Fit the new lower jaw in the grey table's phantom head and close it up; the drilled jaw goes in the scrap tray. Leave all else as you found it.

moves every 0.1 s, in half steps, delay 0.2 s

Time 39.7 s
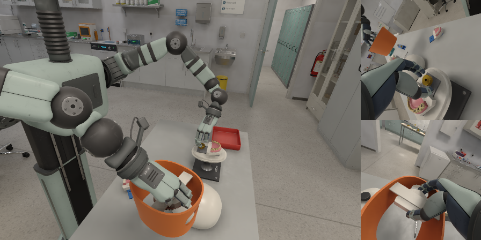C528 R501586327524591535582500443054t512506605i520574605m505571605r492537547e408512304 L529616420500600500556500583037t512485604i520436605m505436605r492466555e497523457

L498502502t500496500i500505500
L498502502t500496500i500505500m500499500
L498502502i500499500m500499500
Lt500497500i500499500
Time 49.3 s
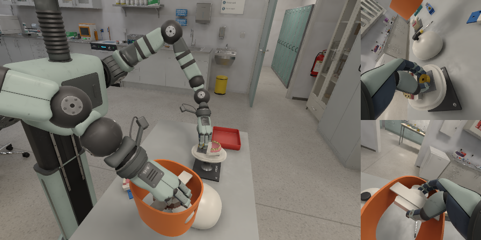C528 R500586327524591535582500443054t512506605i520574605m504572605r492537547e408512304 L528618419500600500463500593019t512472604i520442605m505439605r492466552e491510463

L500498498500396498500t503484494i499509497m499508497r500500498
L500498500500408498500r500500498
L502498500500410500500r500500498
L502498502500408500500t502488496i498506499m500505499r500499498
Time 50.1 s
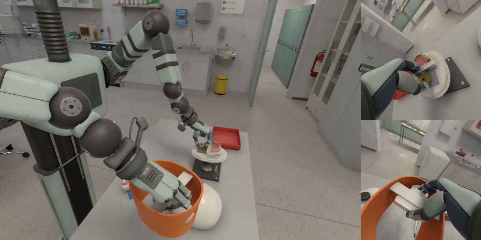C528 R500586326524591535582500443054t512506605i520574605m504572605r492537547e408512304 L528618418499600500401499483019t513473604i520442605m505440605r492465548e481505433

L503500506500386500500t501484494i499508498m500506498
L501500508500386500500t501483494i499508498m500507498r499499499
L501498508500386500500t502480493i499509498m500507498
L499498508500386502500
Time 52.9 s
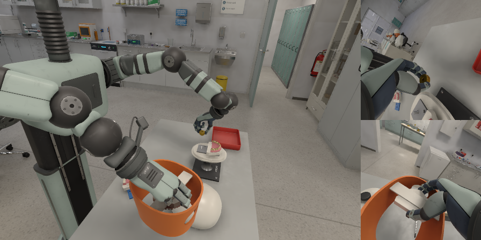C528 R500586327524591535582500443054t512506605i520574605m504572605r492537547e408512304 L533620443500600500583500444018t513472604i520443605m505440605r491464547e497536434

L503584538500532498500t502481493i498511497m500510497
L500566528500524498500
L498548518502516498500
L499534510t502483494i499509497m500508497
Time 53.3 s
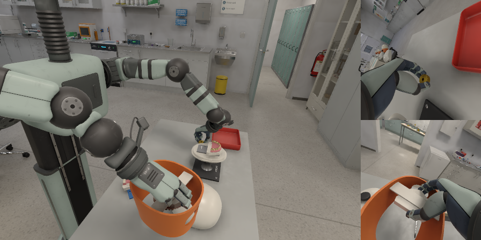C528 R500586327524591535582500443054t512506605i520574605m504572605r492537547e408512304 L534637450499600500568500427018t512472604i520443605m505440605r491464547e499544436

L499526504500502500500t501487496i499507498m500506498
L498516500
hold
Lt502485495
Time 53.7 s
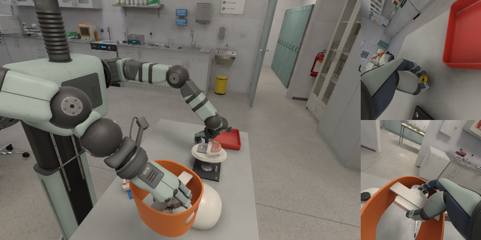C528 R500586327524591535582500443054t512506605i520574605m504572605r492537547e408512304 L535645452500600500564501424018t512472604i520443605m505440605r491464547e500551436

Lt502483494i499508498m500507498
Lt502486495i499507498
Lt501495498i500503499m500503499
L496498502t500501500i500499500m500499500
hold
Lt500501500i500499500m500499500
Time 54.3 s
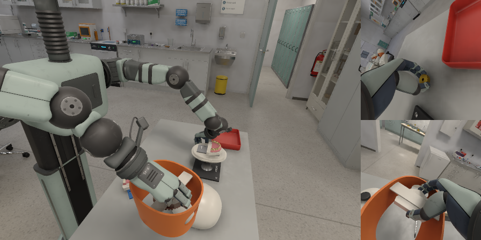C528 R500586327524591535582500443054t512506605i520574605m504572605r492537547e408512304 L535645452500600500564500423020t512474604i521443605m505440605r491464547e500551436

L498496500i500499500m500499500
L496492500t500502500i500497500m500497500
L496480502t500508500i500494500m500494500r500501502
L496464502500502500500t500511500i499493500m500493500r500501504
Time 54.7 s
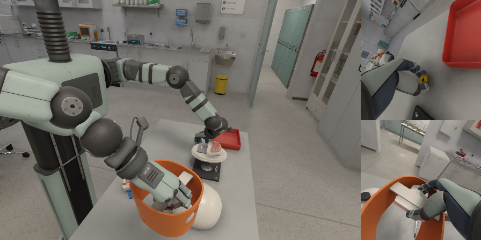C528 R500586327524591535582500443054t512506605i520574605m504572605r492537547e408512304 L535644451500600500564500423023t512475604i521441605m505438605r491464547e500550436

L498450500500516500500i499495500r500500505
L498442496500534498500i500499500m500499500r501501505
L497438492500552498500r501501504
L499438490500564500500m500502500r500501503
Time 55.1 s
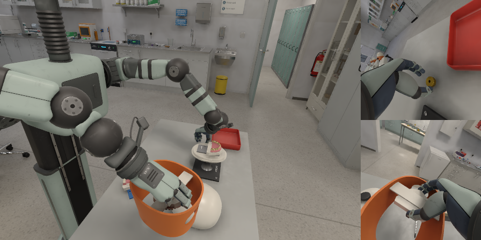C528 R501586327524591535582500443054t512506605i520574605m504572605r492537547e408512304 L535635451500600500554500416040t512485604i520435605m505432605r491465552e499539436

L499438490502570500500m500503500r500501502e464424472
L499438488502570500500t501501500i500499500m500502500
L501440490500568500500r500500501
L501438490500570500500t500502500i500498500m500499500r500500501
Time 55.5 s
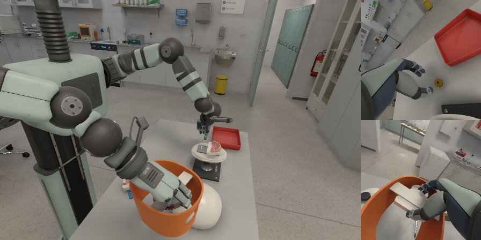C528 R500586327524591535582500443054t512506605i520574605m504572605r492537547e408512304 L535622448500600500507500400039t512486604i520435605m505434605r492466555e491522432

L501440490500568500500t500503500i500497500m500497500
L502444488500568500500t500502500i500498500m500498500
L503454479500568500500t500505500i500496500m500496500
L504462471500570498500t500502500i500499500m500499500
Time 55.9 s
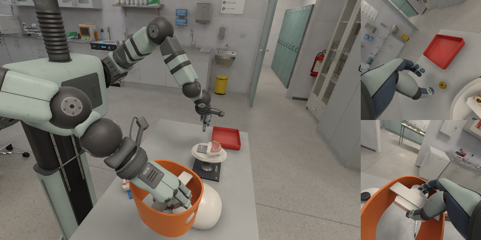C528 R500586327524591535582500443054t512506605i520574605m504572605r492537547e408512304 L536609445500600500457500410043t512488604i520433605m505432605r492466556e481507432

L505478461500568500500t500504500i500496500m500496500
L508490451500568500500t500501500i499499500m500499500
L511500444500570500500t500504500i499496500m500496500
L511504442500570500500t500501500i500499500m500499500
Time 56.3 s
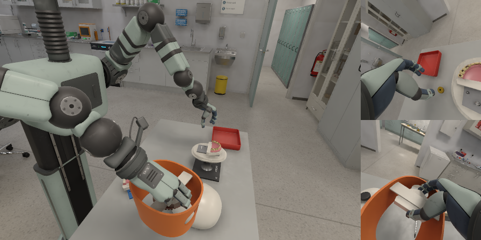C528 R500586327524591535582500443054t512506605i520574605m504572605r492537547e408512304 L537604436500600500417500444050t512492604i520429605m505429605r492466556e475500434

L509508444500568500500t500504500i500496500m500496500
L509510444498568500500t500501500i500499500m500499500
L508510449498564500500t500504500i500496500m500496500
L508510455500558500500t500506500i500494500m500494500
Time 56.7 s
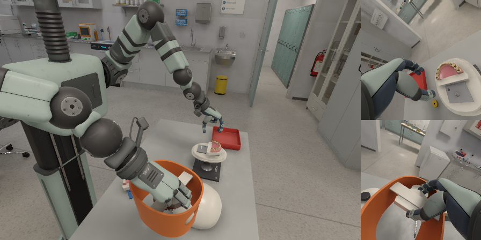C528 R500586327524591535582500443054t512506605i520574605m504572605r492537547e408512304 L540605423500600500400500492056t512494604i520427605m505427605r492466556e476499437

L506514469500542500500t500507500i500493500m500493500
L502518484500524500500
L499512494500512500500t500503500
hold
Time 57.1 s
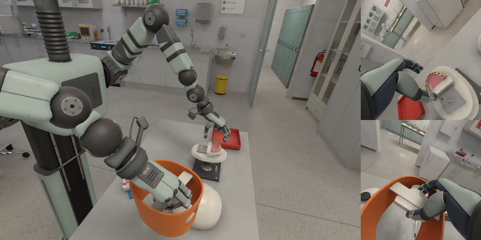C528 R500586327524591535582500443054t512506605i520574605m504572605r492537547e408512304 L542608416500600500403500522067t512500604i520420605m506421605r492466556e480501440

L496498500
hold
hold
hold
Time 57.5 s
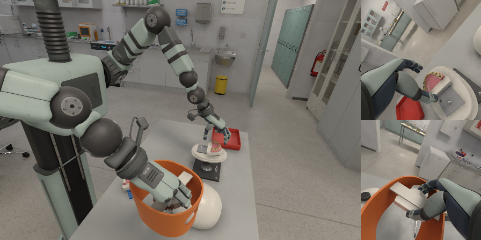C528 R500586327524591535582500443054t512506605i520574605m504572605r492537547e408512304 L541609415500600501403500526070t512502604i520419605m506419605r492466556e481502440

L502518504498498500500
L504538503498496500500
L502544504
L500538502t500497500i500503500m500503500
L498524502t500494500i500506500m500506500
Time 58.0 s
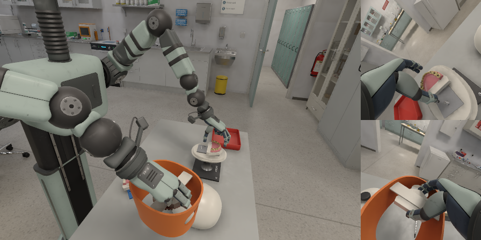C528 R500586327524591535582500443054t512506605i520574605m504572605r492537547e408512304 L542615415500600500403500524070t512502604i520419605m506419605r492466556e484507439

L496510500t500491500i500509500m500509500
L496502502t500490500i500510500m500511500
Lt500489500i500501500m500511500
L498500502t501495500i500503500m500502500
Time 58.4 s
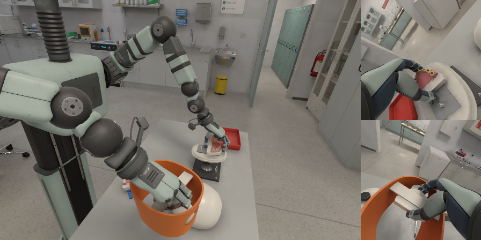C528 R500586327524591535582500443054t512506605i520574605m504572605r492537547e408512304 L542619415500600500403500524060t512497604i520425605m505425605r492466556e486509438

Lt501487500i499507501m500504500r500500498
Lt501478498i499512500m500508499
Lt501477498m500510499r500500497
Lt502477497i499513499m500511498
L498500502r500500498
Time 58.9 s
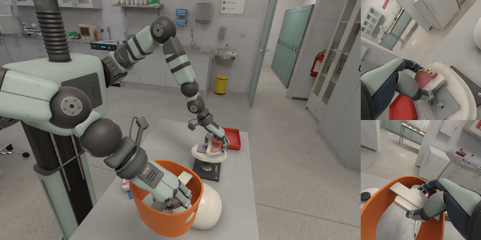C528 R500586327524591535582500443054t512506605i520574605m504572605r492537547e408512304 L542619415500600500403500524055t512494605i520427606m505427605r492466554e486510438

Lr500500498
Lr500500498
hold
L498496502r500500498
L498482502
L498464502
L497450504500498498500i498512499r500499498
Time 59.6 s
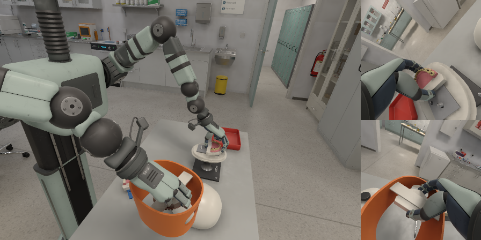C528 R500586327524591535582500443054t512506605i520574605m504572605r492537547e408512304 L542619415500600500403500524054t512494604i521427605m505427605r492466550e486509438

L500446512500494498500
L519458540500488500500
L539478574500482500500
L550492596500480500500r500499499
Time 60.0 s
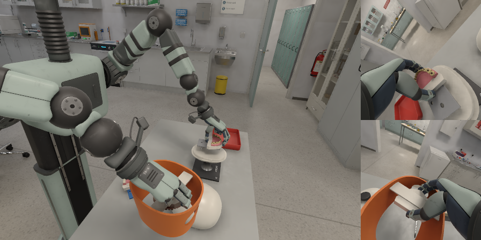C528 R500586327524591535582500443054t512506605i520574605m504572605r492537547e408512304 L542610416500600500402500522054t513494604i520427605m505427605r492465548e482503440

L551498602500478500500
L551502602500478500500
L549510599500478500500
L546524593500478500500
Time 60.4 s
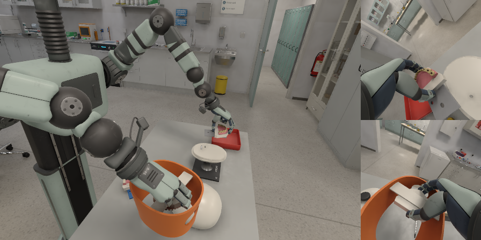C528 R501586327524591535582500443054t512506605i520574605m504572605r492537547e408512304 L554608437500600500400500505054t513494604i520427605m505427605r492464547e486504452

L546538591500478500500
L543552587500478498500
L543558583500480498500
L538556576500482500500
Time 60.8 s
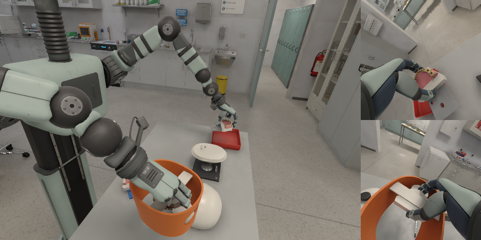C528 R500586327524591535582500443054t512506605i520574605m504572605r492537547e408512304 L564615457500600500401500489054t513494604i520427605m505427605r492464547e493514460

L533552568500482500500
L522542548500486498500
L511530525500492498500
L503514510
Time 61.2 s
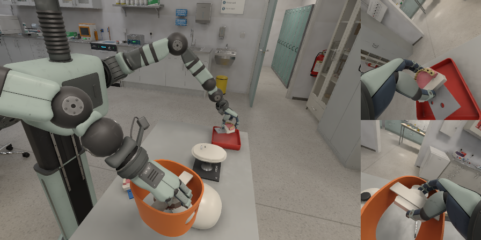C528 R501586327524591535582500443054t512506605i520574605m504572605r492537547e408512304 L572627473499600500403499475054t513494604i520427605m505427605r492464547e499528465

L498502502
hold
hold
hold
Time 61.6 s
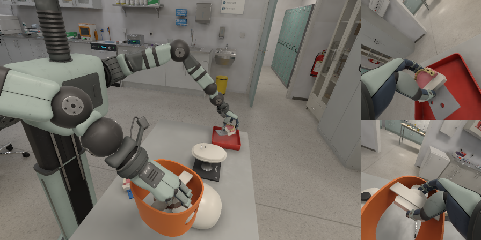C528 R500586327524591535582500443054t512506605i520574605m504572605r492537547e408512304 L574631475500600500404500473054t513494604i520427605m505427605r492464547e500530465

hold
hold
Rt504528495i498485499m501487497 L496496499
hold
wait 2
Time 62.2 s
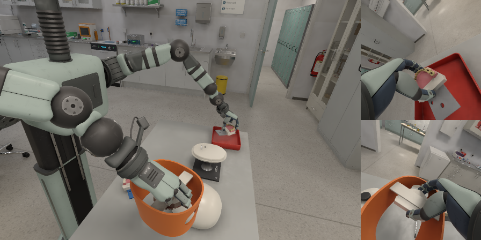C528 R501586327524591535582500443054t513506605i520574605m505571605r492537547e408512304 L573631475500600500404500473054t513494604i520427605m505427605r492464547e500530465

L496516500
L494536503
Rt501528495 L492546503
L492548503
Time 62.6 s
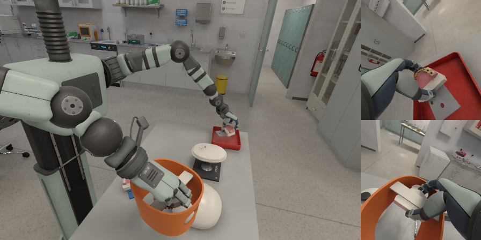C528 R500586327524591535582500443054t514506605i520574605m505571605r492537547e408512304 L573635475500600500404500473054t513494604i520427605m505427605r492464547e501533465

L494540503
L496528502
L498512500500500500500
hold
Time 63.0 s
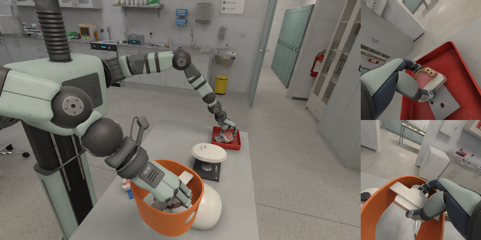C528 R501586327524591535582500443054t513506605i520574605m505571605r492537547e408512304 L573644476500600500404500473054t513494604i520427605m505427605r492464547e503540465

hold
L496504500
Lt500483499i498509500m501508499
Lt500494500i499503500m500503500
L496502500t500501500i500499500m500499500
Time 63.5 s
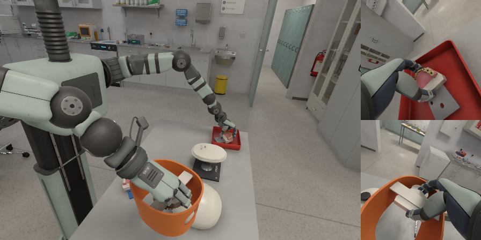C528 R500586327524591535582500443054t513506605i520574605m505571605r492537547e408512304 L573644476500600500404500473057t512495604i520426605m505427605r492464547e503541465

L496500500
Li500499500m500499500
L496498500t500501500i500499500m500499500
L496492500t500503500i500497500m500497500
L496478500t500507500i500493500m500493500r500501502
L496460500t500502500i500498500m500498500r500501504
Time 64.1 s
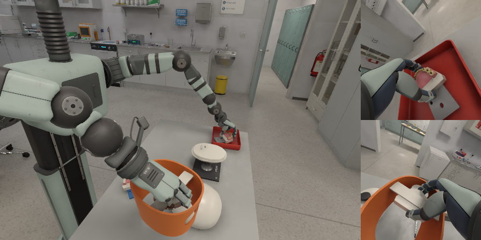C528 R501586327524591535582500443054t513506605i520574605m505571605r492537547e408512304 L572643476500600500404500473060t512497604i520424605m505425605r492464547e503540465

Rt501528495 L496438500t500503500i500497500m500497500r500502505
L492424497t500504500i500496500m500496500r500501505
L468434486500492500500t500504500i500496500r500501505
L440452473500482500500
